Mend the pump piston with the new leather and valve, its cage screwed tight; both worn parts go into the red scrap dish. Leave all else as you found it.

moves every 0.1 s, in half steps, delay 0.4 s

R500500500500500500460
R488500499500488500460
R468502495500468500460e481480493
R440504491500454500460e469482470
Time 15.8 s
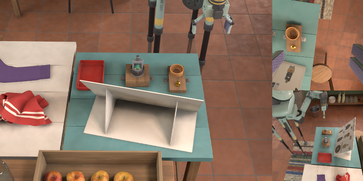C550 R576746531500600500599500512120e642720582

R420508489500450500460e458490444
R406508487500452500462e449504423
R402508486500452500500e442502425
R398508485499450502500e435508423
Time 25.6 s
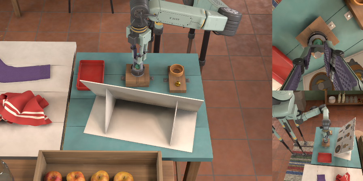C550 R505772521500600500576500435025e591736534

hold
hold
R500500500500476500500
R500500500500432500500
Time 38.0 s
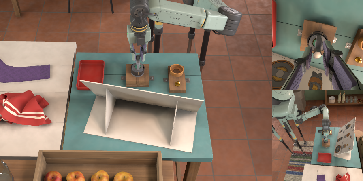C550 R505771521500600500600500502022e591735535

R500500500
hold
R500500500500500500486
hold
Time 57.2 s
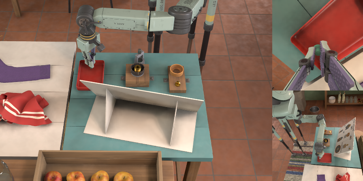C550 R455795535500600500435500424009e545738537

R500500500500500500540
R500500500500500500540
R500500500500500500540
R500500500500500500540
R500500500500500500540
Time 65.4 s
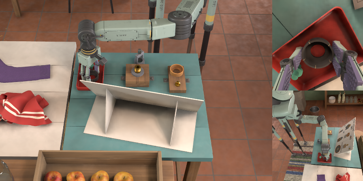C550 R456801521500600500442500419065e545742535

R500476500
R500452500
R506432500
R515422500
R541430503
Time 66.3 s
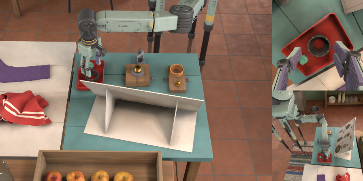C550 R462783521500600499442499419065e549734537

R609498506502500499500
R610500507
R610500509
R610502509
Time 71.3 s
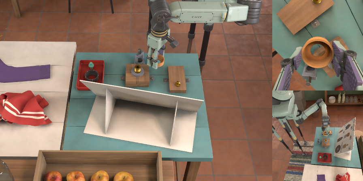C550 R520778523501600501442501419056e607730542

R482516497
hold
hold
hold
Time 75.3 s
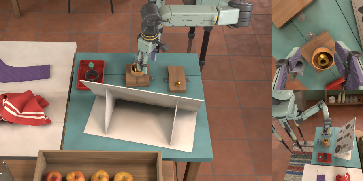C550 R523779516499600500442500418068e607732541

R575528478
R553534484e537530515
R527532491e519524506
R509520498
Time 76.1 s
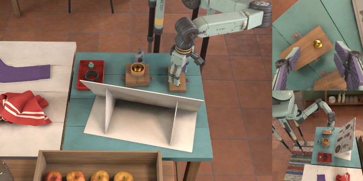C550 R548787509500600500442500419068e627740550

R498540501500500500460
R498544501500500500460
R498534499500500500465
R499518502
hold
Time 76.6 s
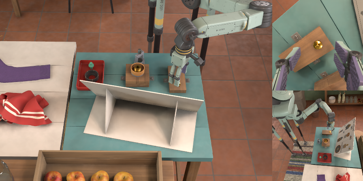C550 R548790509500600500442500419064e627741550

hold
hold
hold
hold
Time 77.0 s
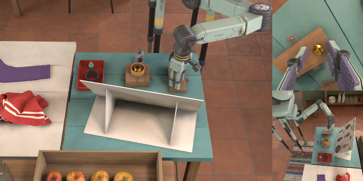C550 R548795509500600500442500419027e628743550

R500500500500500500480
hold
hold
hold
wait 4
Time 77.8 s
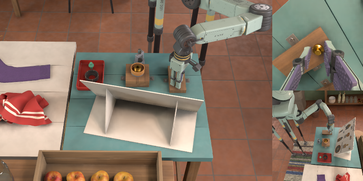C550 R548795509500600500442500419021e628743550

hold
hold
R500494500
R500482500
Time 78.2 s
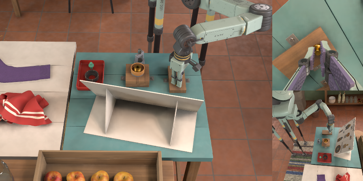C550 R548795509500600500442500419010e628743550

R498462499
R496440501500500500504
R482424505
R461422512
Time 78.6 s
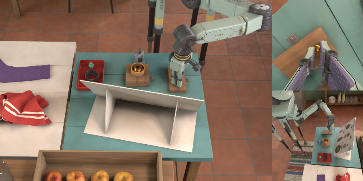C550 R548793509500600500442500418009e628742550

R438436520e448466479
R416452524
R403472526
R396486530
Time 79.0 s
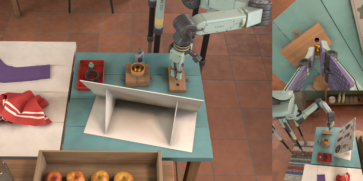C550 R542778511500600500442500418009e624735549

R396498530
R399506531
R416512526
R441520516e456510481
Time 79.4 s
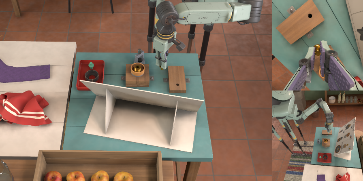C550 R524772516500600500442500419009e608729543

R468520510
R489512503
hold
hold
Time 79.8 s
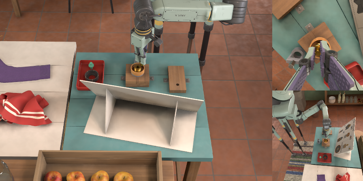C550 R507775521501600500442500419009e594727539

hold
R500502500
R500506500
R500510500
R500510500
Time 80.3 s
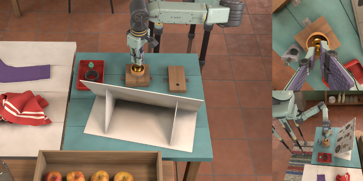C550 R505776521500600500442500419009e593729538

R500510500
R500512500
R500512500
R500512500
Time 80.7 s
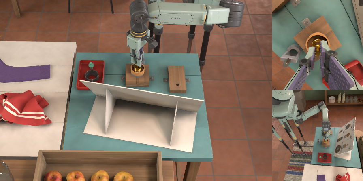C550 R505778521500600500442500419009e593729538

R500510500
R500510500
R500508500
hold
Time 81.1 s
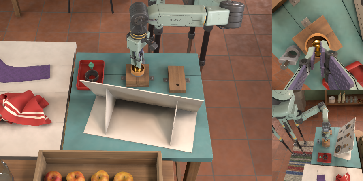C550 R505781521500600500442500419009e594730537

hold
R500500500500500500531
hold
hold
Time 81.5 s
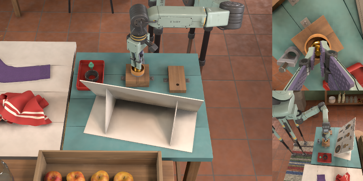C550 R505782521500600500442500419009e594731537

hold
hold
hold
hold
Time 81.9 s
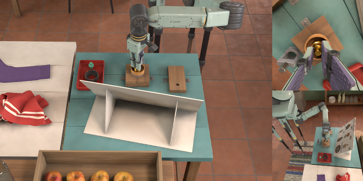C550 R505782521500600500442500419028e594731537

hold
R500494500
R500474500
R502456509500502500500
R503452532500504500500
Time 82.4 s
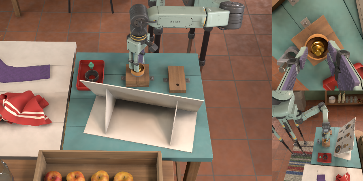C550 R505782521500600500442500419040e594731537

R506460558500506500500
R509478586500508500500
R508496594500508500500e516488511
R507512577501508498500e510500503
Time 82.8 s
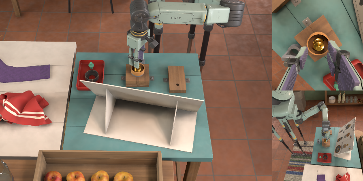C550 R506775524500600500441500419040e594727539

R505522549502506499500
R504518524
hold
hold
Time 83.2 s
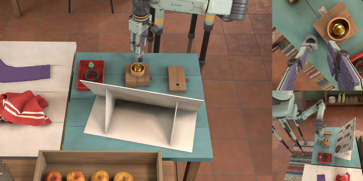C550 R507773543500600499436499423040e597724541

R498502499500502500488
R498516499500508500500
R498530499500512500500
R500540500500510500500
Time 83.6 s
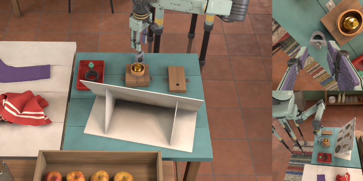C550 R508775544500600500435500424040e597725541

R500540500
R500532500
R500522500
R500510500
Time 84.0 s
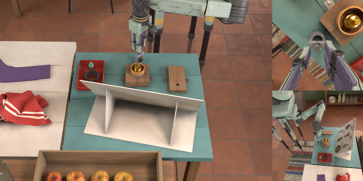C550 R507780544500600500431500428028e597727540

hold
hold
R500500500500500500472
hold
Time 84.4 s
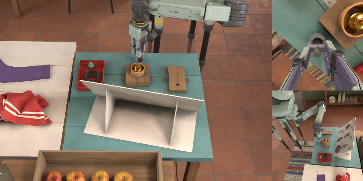C550 R507785544500600500430500428028e597729539

hold
hold
hold
hold
hold
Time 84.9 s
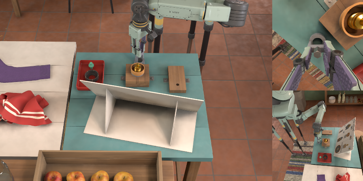C550 R507785544500600500430500428014e597729539

hold
R500498500
R500486500500498500500
R501470498500494500500
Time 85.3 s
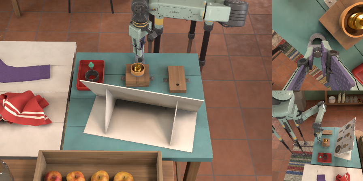C550 R507785544500600500430500428013e597729539

R499442496500488500500
R498418491500486500500e496470513
R498404479500486500500
R497402460500484500500
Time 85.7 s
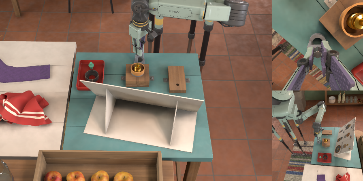C550 R507781544500600500433500426013e597728539

R494420436500484500500
R492446419500484500500
R492484419500484500500
R493510431498484501500
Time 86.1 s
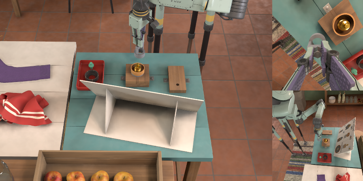C550 R507764540500600500440500420013e596721543

R496530457498486501500e495518488
R499540483498486499500
R499530498
R500508500500496500500
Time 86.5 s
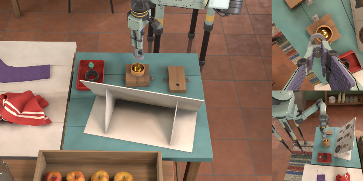C550 R505759522500600500451500413013e591719542

hold
hold
R500500500
R500502500
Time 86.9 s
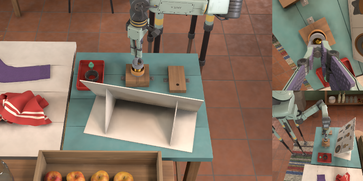C550 R505764521500600500456500410013e591722541

R500504500
R500508500
R500510500
R502510501
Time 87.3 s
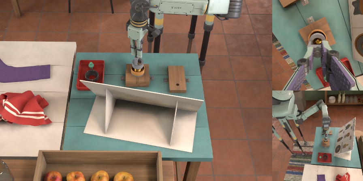C550 R505765521500600500456500410013e591722541

R502508501
R500510500
R498510499
R499510502
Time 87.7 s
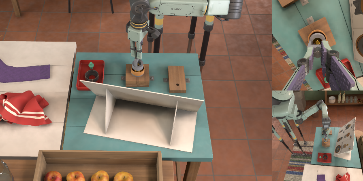C550 R505767521500600500456500410013e592723541

R499510502
R500510500
hold
hold
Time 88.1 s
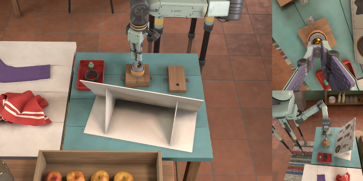C550 R505770521500600500456500410013e592724540

R500500500500544500500
R500500500500586500500
R500500500500604500500
R500500500500608500500e495542480
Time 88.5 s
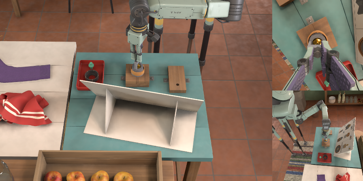C550 R505771521500600500456500410013e592724540

R500500500500608500500
R500500500500606500500
R500500500500606500500e500516494
R501500498502608501500e501506498
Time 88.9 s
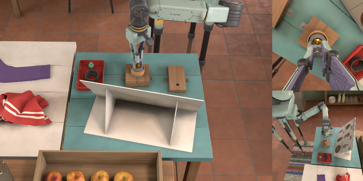C550 R505771521500600500409500459013e592731537

R500500500502608501500
R500500500500608500500e502500501
R500500500500606500500
R498500499500606500500e503494503
